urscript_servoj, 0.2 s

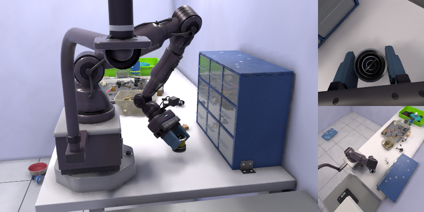R joints -3 63 31 142 -116 86 5, 265 32 64, 58 -54 -61, -68 -73 0, 45. Camera 53 -852 487, 15 93 -32, 99 -16 0
servoj([-0.0437, 1.0938, 0.5495, 2.4714, -2.0229, 1.5006, 0.0916])
rq_move(133)

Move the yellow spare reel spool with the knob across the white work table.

servoj([-0.1850, 1.1496, 0.6011, 2.5068, -2.0278, 1.5894, 0.1216])
rq_move(160)
